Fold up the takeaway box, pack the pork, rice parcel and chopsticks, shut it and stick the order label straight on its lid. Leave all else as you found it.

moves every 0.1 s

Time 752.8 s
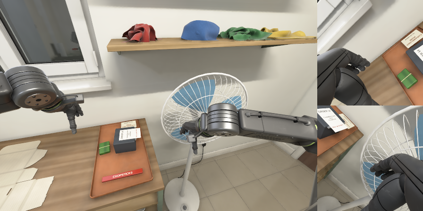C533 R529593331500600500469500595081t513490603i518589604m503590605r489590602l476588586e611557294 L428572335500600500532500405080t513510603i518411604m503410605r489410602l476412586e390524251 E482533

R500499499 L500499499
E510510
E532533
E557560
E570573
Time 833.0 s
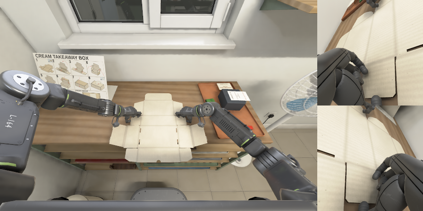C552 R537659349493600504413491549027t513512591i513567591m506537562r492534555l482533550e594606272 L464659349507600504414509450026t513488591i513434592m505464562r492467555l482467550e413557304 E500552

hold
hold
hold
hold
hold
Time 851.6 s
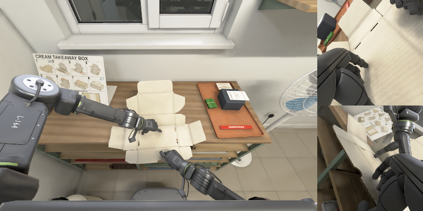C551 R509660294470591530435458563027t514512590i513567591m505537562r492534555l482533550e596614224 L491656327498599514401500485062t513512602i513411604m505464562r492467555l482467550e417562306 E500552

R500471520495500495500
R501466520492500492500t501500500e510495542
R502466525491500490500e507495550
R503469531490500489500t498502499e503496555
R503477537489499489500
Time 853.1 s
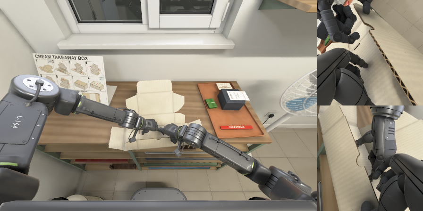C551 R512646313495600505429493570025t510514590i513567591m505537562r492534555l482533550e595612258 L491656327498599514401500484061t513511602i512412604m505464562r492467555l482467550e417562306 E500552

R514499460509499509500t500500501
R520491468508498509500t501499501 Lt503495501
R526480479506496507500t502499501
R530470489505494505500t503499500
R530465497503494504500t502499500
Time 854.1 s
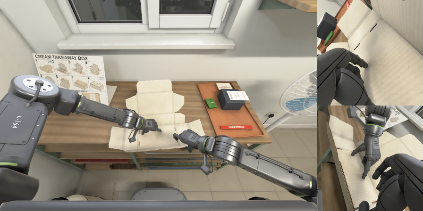C551 R525634302481597516426476563027t513512590i513567591m505537562r492534555l482533550e616594246 L491656327498599514401500484061t513512602i512412604m505464562r492467555l482467550e417562306 E500552

hold
hold
Li505513503
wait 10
R515501502497500496500 L501502500502501501500t500489503i501512503
R530504504494500493500 L505495503506502501500t500488503i501513503
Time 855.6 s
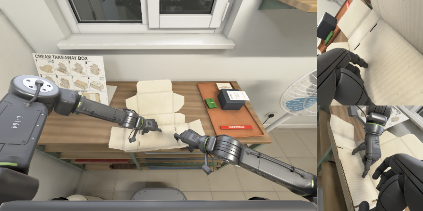C551 R528634302483598514425478562027t513512590i513567591m505537562r492534555l482533550e617593246 L492656327498599515401500484060t513510603i513412604m505464562r492467555l482467550e417562306 E500552

R543505506492500490500 L512493510511504502500t499486503i501514503
R548506506491500489500 L517493516516506502500i500509502
R550505506491500488500 L517495521516505502500t500493501i499505501m500500499r500500499
R550506506490500488500 L513497524513504501500t500503499i499496498m500500501r500499500
R550506506490500488500 L507499525508503501500m500500501
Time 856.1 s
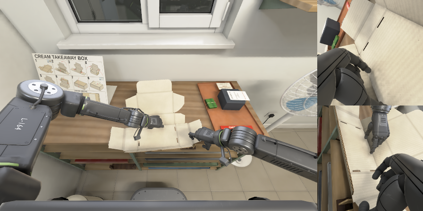C552 R547637304498600502423497564027t513512590i513567591m505537562r492534555l482533550e624578246 L497654334497595532400500490043t513499605i513423606m505464562r492466555l482467550e418565305 E500552

R550506506490500488500 L503500526r500500501
R550506506490500488500 L501500526502503500500
R547506506491500489500 L501500526501503500500i500499500
R534504504493500492500 L501500526501503500500m500500499
L501499526501503500500
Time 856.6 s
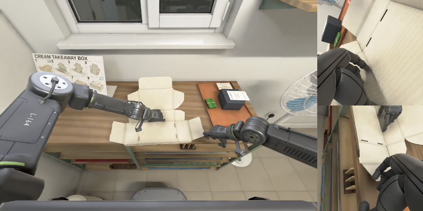C552 R565639306512599490424516563027t513512590i513567591m505537562r492534555l482533550e627569246 L498654345498594534400500494048t513502604i513419605m505464563r492466556l482467550e425562308 E500552

L501499526501503500500
R502500499 L501499526500504500500
L501499526500504500500
L501498523
L500497505501502500500
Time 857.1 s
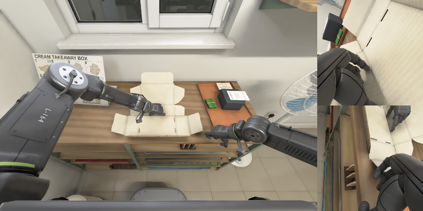C552 R566640306513599489424517563027t513512590i513567591m505537562r492534555l482533550e627568246 L499654355500594534400500499048t513502604i513419605m505464562r492466556l482467550e436556312 E500552

L500495484
L499494468499499499500
L498494464498495499500
L498494470496490498500
L497495480494484497500
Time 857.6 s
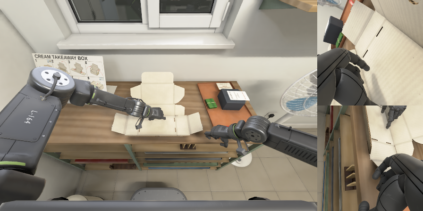C552 R566640306513599489424517563027t513512590i513567591m505537562r492534555l482533550e627568246 L499652345499595532400501493048t513502604i513419605m505464562r492466556l482467550e428559310 E500552

L497496488492481496500
L496497493491478496500
L495498494490478496500
L495498495490478496500
L495498496491478495500
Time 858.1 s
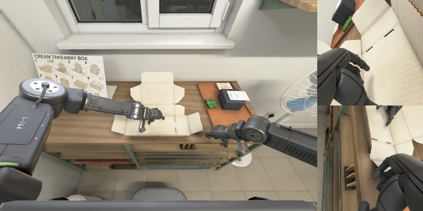C552 R566640306513599489424517563027t513512590i513567591m505537562r492534555l482533550e627568246 L497651342496598518407503464048t513502604i513419605m505464562r492466556l482467550e420565306 E500552

L496498497491478495500
L495498497491477495500
L495498497491477494500e491514492
L495498498491478493500
L495499497491478493500
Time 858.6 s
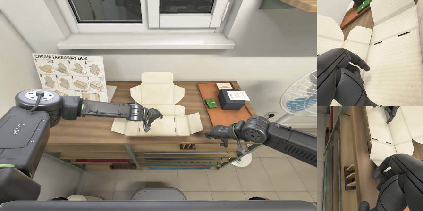C552 R566640306513599489424517563027t513512590i513567591m505537562r492534555l482533550e627569246 L496651340500600505422503437048t513502604i513419605m505464562r492466556l482467550e415571303 E500552

L495499498492478492500
L495500498492478492500
L495500498492479491500
L495501498493479490500
L495501498493479489500
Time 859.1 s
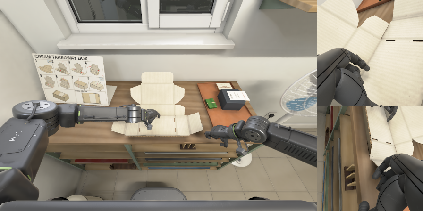C552 R566640306513599489424517563027t513512590i513567591m505537562r492534555l482533550e627569246 L495651339512599495445503417048t513502604i513419605m505464562r492466556l482467550e411577298 E500552

L495501499494479489500
L495501499494479488500
L496502499494479488500
L495504499494479488500e494518486
L496508498494480488500e496518486
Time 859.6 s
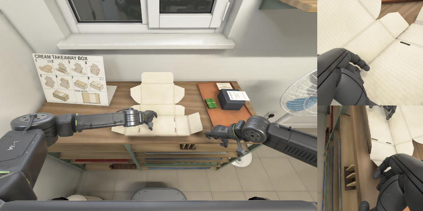C552 R567640306513599489424517563027t513512590i513567591m505537562r492534555l482533550e627569246 L494652339530595493471502404048t513502604i513419605m505464562r492466556l482467550e408585292 E500552

L497515498496484491500
L498520499498490494500
L499517499499495497500
hold
hold
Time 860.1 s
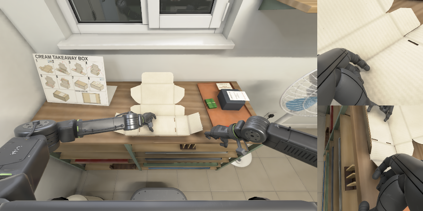C551 R567640307513599489424517563027t513512590i513567591m505537562r492534555l482533550e627569247 L493656340537593493482500402049t514503604i514419605m505464562r492466556l482467550e408590290 E500552

Li499500500
L500508498t498499500
Lt498498500
Rt501501503i503495503 Li498501500
Rt502516502i504493504
Rt502529499i503492504
Rt503533494i502510503 Lt497498500
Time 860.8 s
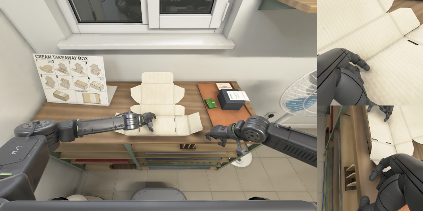C551 R567640307513599489424517563010t514526593i517561595m505537562r492534555l482533550e627569247 L493656340537593493482500402049t514503604i513419605m505464562r492466556l482467550e408590290 E500552

Rt505531489i502517502
Rt506529484i502517501 Li498502500
Rt505521486i502517499 Li497502500
Rt504515487i502517497 Lt496497500
Ri501517496
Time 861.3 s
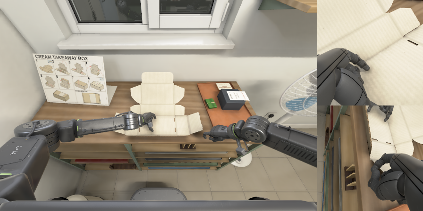C551 R567640307513599489424517563000t521563578i520586597m505538562r492534555l482533550e627569247 L493656340537593493482500402049t513503604i513418604m505464562r492466556l482467550e408590290 E500552

Rt501507494i501517494
Rt500503499i501513495
Ri501510496
Ri501507497 Li498503501
Ri501506498
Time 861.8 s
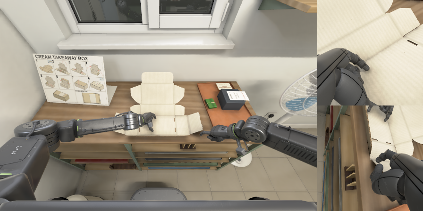C551 R567640307513599489424517563000t522570573i521607590m505537562r492534555l482533550e627569247 L493656340537593493482500402049t513503604i513418604m505464562r492466556l482467550e408590290 E500552

Ri500505498
R498502500i500505497
R493514498i500505497 Li498503500
R486528496i501505497
R481537495i501504497 Lt496496500
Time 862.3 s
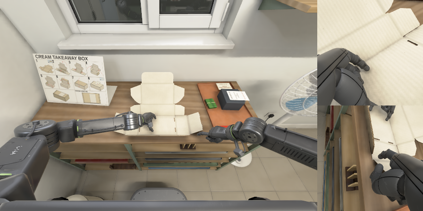C551 R565643307513599489424517563000t522570573i522615585m505537562r492534555l482533550e626572248 L493656340537593493482500402049t513503604i513419605m505464562r492466556l482467550e408590290 E500552

R476538495i501504497 Li498504500
R472531499i500504497 Lt497496500
R470520505501499499500
R478507519500495499500 Lt498495500
R487496532499490498500
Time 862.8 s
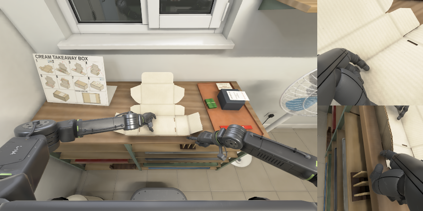C551 R555654307513598489423517562000t522570573i522621581m505537562r492534555l482533550e620586251 L493656340537593493482500402049t513503604i513418604m505464562r492466556l482467550e408590290 E500552

R492488541498484497500 Lt498494500i498505500
R489483543498481496500
R480482541498479495500i499501498 Lt498494500
R470484536497479493500i499503495 Lt498493500
R461490527497479492500i499504493e464512549 Li498506501
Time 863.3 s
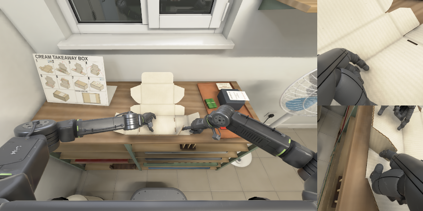C551 R550649323522597490412524541000t522570573i522619583m505537562r492534555l482533550e611592266 L493656340537593493482499402049t513502604i512418604m505464562r492466556l482467550e408590290 E500552

R456497515497480491500i499505492e465505548 Lt498492500
R458503502498483492500i500506493e472500538
R468507493499488494500i501500501e482496526 Lt498491500
R495501498500498499500i503495507e500491509
R522494508501506503500i504495507e517485494 Lt498491500i498507501
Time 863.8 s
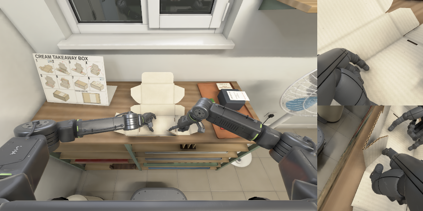C551 R537649325532594493408533522000t522570573i522622579m505537562r492534555l482533550e602592280 L494656340537593493482499402048t514502604i513418604m505464562r492466556l482467550e409590290 E500552

R543491513502510506500i505494507 Lt498491500
R553493514502509507500i503494507 Lt498490500
R554494523502502506500i499500501 Li498508501
R550495535501495504500i497503497
R540496550501489502500i497504495
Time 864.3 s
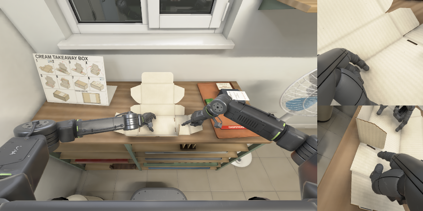C551 R555647333524597493408525529000t522570573i524618585m505537562r492534555l482533550e610586275 L493656340537593493482500402047t514501604i512418604m505464562r492466556l482467550e408590290 E500552

R530498560500485500500i499503496
R521500565500484499500i500504495 Li499508501
R515502564500484499500i500504495e456493550 Lt498490500
R508501546500488499500e465490540 Li499508501
R504500527
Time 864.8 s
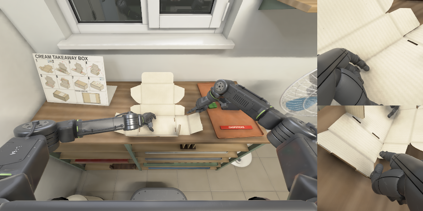C551 R564647356525597497404525510000t522570573i523620582m505537562r492534555l482533550e598585289 L493656340537593493482500402047t514501604i512419605m505464562r492466556l482467550e408590290 E500552

R501499511
hold
hold
hold
R498508516500495500500 Li499508501
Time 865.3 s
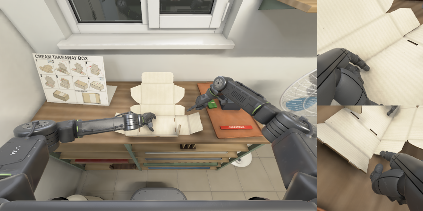C551 R565647359526597498404526507000t522570573i523620582m505537562r492534555l482533550e596583292 L493656340537593493482500402046t515500604i512419605m505464562r492466556l482467550e408590290 E500552

R494514529500490500500
R485517530500490500500
R476515519501492499500
R476510496501497499500 Li499508501
R480503477501501499500i500502497
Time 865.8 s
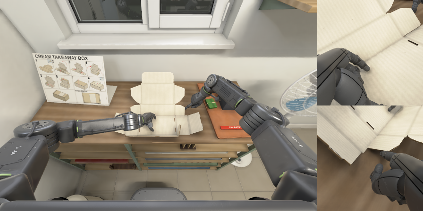C551 R560652367526597501403526498000t522570573i522620582m505537562r492534555l482533550e582584300 L494656340537592494482500402046t515500604i513419605m505464562r492466556l482467550e408590289 E500552

R484494462500508500500i501504494
R483487456500514500500i501505493
R478484457500519501500i502505493e541499472
R472486461500522501500i502505493
R468490468499523500500i503504493
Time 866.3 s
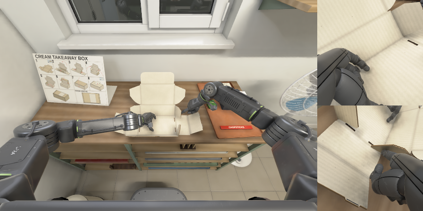C551 R552648352527596497405527516000t522570573i522623578m505537562r492534555l482533550e597586289 L493656340537593494482500402046t515500604i512419605m505464562r492466556l482467550e408590290 E500552

R466494475498524500500i504504492
R464499482498524498500i503504492
R464503490498524497500
R464508497497522496500i500504493
R469511503497519496500i498503495
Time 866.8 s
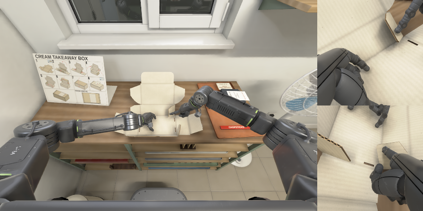C551 R538648345527595486416530545000t522570573i525627573m505537562r492534555l482533550e596588289 L493656340537593494482500402046t515500604i512419605m505464562r492466556l482467550e408590290 E500552

R491503500499506498500i496501498
R514493496501493502500i495497504 Lt497492501
R532489497503483504500i495492511 Li499508501
R540491501503479506500i497487515
R544493503503481506500i501488513
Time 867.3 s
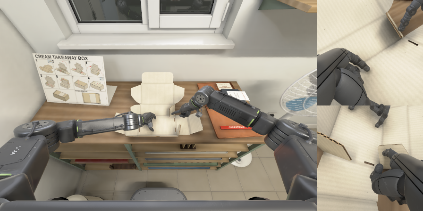C551 R542647344526596488413529540000t522570573i519620581m505537562r492534555l482533550e599587287 L493656340537593494483500402046t515500604i513420605m505464562r492466556l482467550e408590290 E500552

R546491500503488508500i503495506
R548485488504499510500i503503498
R546480479504508511500i502506495
R534483479503509508500
Ri500502497 Li499507500
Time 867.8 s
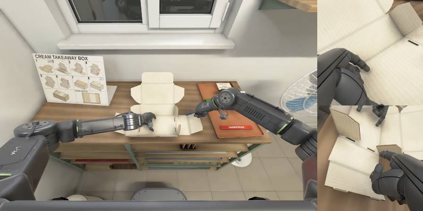C551 R559641340515599495409516538000t522570573i522620582m505537562r492534555l482533550e613582274 L493655340537593494483500402046t515500604i512420605m505464562r492466556l482467550e408590290 E500552

R507496494500503502500
Li500507500
hold
Li499506501
hold
hold
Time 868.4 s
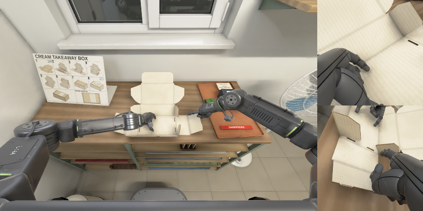C551 R561640339513599495409514540000t522570573i522620581m505537562r492534555l482533550e615581272 L493656340537593493483500402046t515500604i513420604m505464562r492466556l482467550e408590290 E500552

R501499505498506504500t496474516i492469516
R503497509496512509500t492446519i492450512
R504496513495517512500t492442521i494462512
R505496513495519513500t494458515i497489509e501499499 Li499506501
R504496514495520513500t497469511i499506510
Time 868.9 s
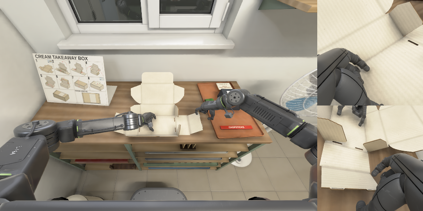C551 R562639342499599488417506555036t514510600i513581602m505537562r492534555l482533550e615581272 L493656340537593493483500402046t515500604i513420605m505464562r492466556l482467550e408590290 E500552

R504496513495520514500
R505496514494520514500i500501501
R505496513494520514500t500496500
R505496513494520514500
R505496513495520513500 Li499505501
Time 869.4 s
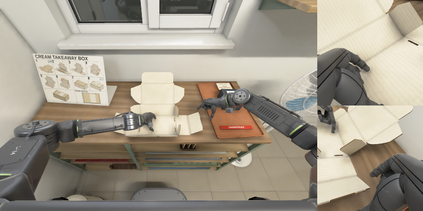C551 R563637348476596484435496576051t513495605i513580606m505537562r492534555l482533550e615582271 L493656340537593493483500402046t515500604i513420605m505464562r492466556l482467550e408590290 E500552

R505496513495520513500
R504496513495520513500
R504496513495520514500
R504498513495519514500
R504498513495519514500
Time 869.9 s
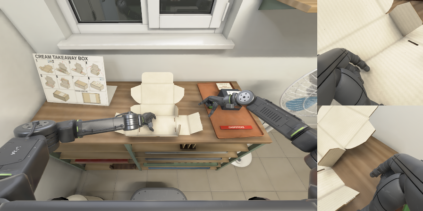C551 R564636353454588486458492591051t513495605i513580606m505537562r492534555l482533550e615584269 L493656340537593494483500402046t515500604i512420605m505464562r492466556l482467550e408590290 E500552

R504500512495519515500
R504503512496520515500
R503507511498519516500 Lt497491500i499504500
R502516510502517516500
R501526508506514516500
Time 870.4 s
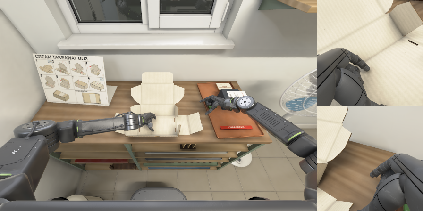C551 R565638358435576498484489598051t513495605i513580606m505537562r492534555l482533550e613588267 L493656340537593493483500402046t515500604i513419605m505464562r492466556l482467550e408590290 E500552

R500538506511509515500
R500545502515505513500
R500537500513503509500
R499524498
hold
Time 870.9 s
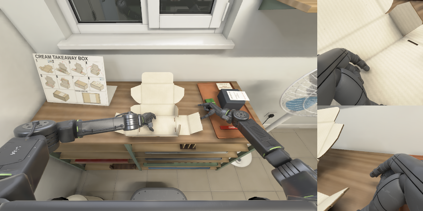C551 R565651359425565512492473596051t513495605i513580606m505537562r492534555l482533550e603604263 L493656340537593493483500402046t515500604i513419605m505464562r492466556l482467550e408590290 E500552

hold
R500501500
hold
R498500500 Lt497492501
R487502501502502501500e497503498
R475503501504504502500
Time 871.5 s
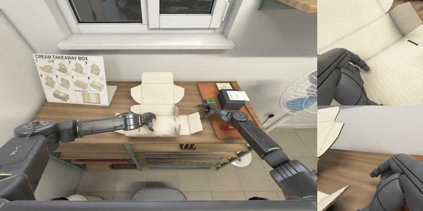C551 R564651359425564513493472596051t513495605i513580606m505537562r492534555l482533550e601605263 L493656340537593493483500402046t515500604i513419605m505464562r492466556l482467550e408590290 E500552

R467504501506505504500
R464504501506505504500
R466503501505504504500
R470502500501503504500
R477497500494500504500
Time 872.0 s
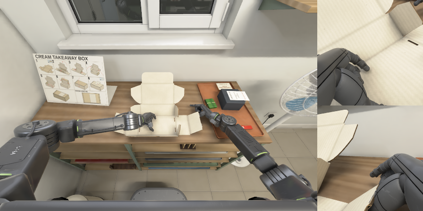C551 R551652360423559522500466594051t513495605i513580606m505537562r492534555l482533550e596611261 L493656340537593493483500402046t515500604i513419604m505464562r492466556l482467550e408590290 E500552

R484494500486497505500
R487491501481493505500t499500500
R487491502479491506500
R485492502478490506500t503500500e506477532
R481493502478489508500t505499500e498482532
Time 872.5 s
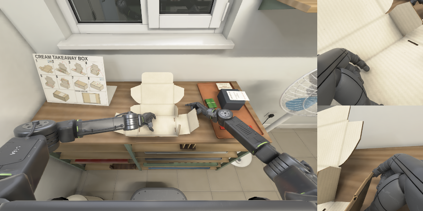C551 R544650360417556502494488599051t508495604i513580606m505537562r492534555l482533550e599604269 L493656340537593493483500402046t514500604i512420604m505464562r492466556l482467550e408590290 E500552

R476494502479489509500t507500501e489488532 Li500504501
R471495502480489511500t508500501e480494530
R467496501481489511500t508501501e475497529
R465496498482489511500t506502501
R468495491486492510500
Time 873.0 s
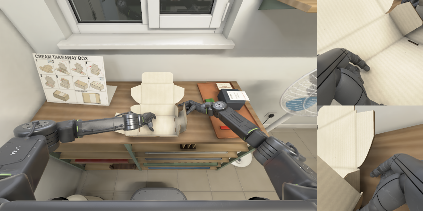C551 R534647359412540475478513597053t514493604i513580606m505537562r492534555l482533550e592601280 L493656340537593493483500402046t515500604i513420605m505464562r492466556l482467550e408590290 E500552

R472495483490495508500
R481495476494499506500t502502500
R488495473494501504500t500501500
R494495477491502504500t499508501i501494501m500500498r500500499l500500499
R496494483486502504500t498506501m500500497r500500497l500500498
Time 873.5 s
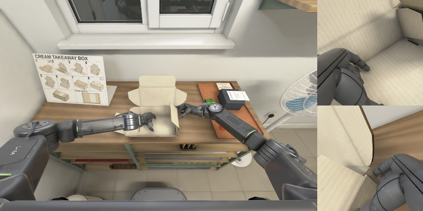C551 R526645351410529468474522594048t514498605i513580606m505537562r492534555l482533550e594602277 L493655340537593494483500402046t515500604i513420605m505464562r492466556l482467550e408590290 E500552

R497493490481503504500i500496501 Li499503500
R498492496478504503500i500499500m500500497l501500498
R497492498476506503500r500500498l501500498
R496492500477509501500m500500498e509485507
R495493500480513499500m500500498r500501498
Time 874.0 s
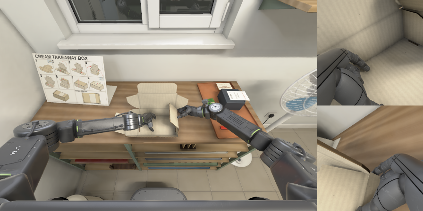C551 R526641349407516468479547586045t512502606i512582606m505537558r492534551l482533547e598598278 L493655340537593493483500402046t515500604i513420605m505464562r492466556l482467550e408590290 E500552

R495494499484517496500t501501500l500501499
R495496498490520495500m500500498r500501498l500501499
R494498496497522494500i500495501l500501498 Li499502501
R493500495505522494500t500499500i500496501
R493501494511520495500t500498499i499498500r500500501l501500500
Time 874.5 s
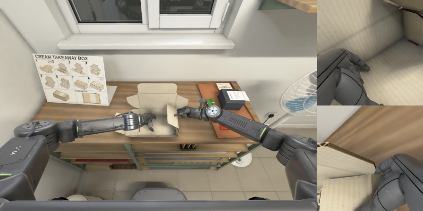C551 R523641350402520491504557582045t513501606i513581606m506537555r492535549l482534545e605591278 L493656340537593493483500402046t515500604i513420605m505464562r492466556l482467550e408590290 E500552

R494503493517515497500t500497500i499499500m500500502l500500501e506471517
R495504493520511498500t499499500r500499502l500499502e501481514
R497505494516507498500t498500500m500500502e498493508
Re498497505 Li499502500
Rt494502500i500495501
